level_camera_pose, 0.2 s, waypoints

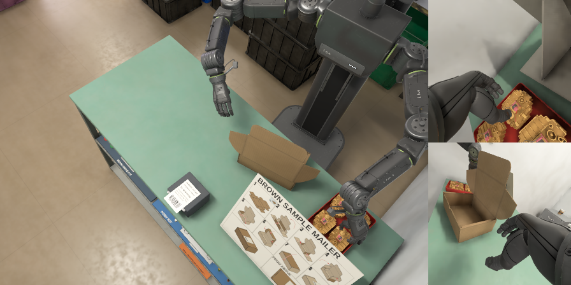R 110 1133 782, 35 93 -12, 3 -13 -99, 52, tips 12 7 104, 18 71 105, 4 72 105, -11 72 102, -23 73 92. L 503 1175 295, -5 100 8, -51 -10 85, 32, tips 13 -17 104, 17 -62 105, 3 -61 105, -10 -62 102, -23 -64 92. Base. Camera 2084, 4 88 48, 100 -4 0
R527783446535593488503487401052t500500500i500500500m500500500r500500500l500500500 L626794324495600508449490585032t500500500i500500500m500500500r500500500l500500500 B500500500

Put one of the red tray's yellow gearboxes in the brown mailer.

R528783445535593489503487401052 L627794323494599509449490585032t501500500i500499500
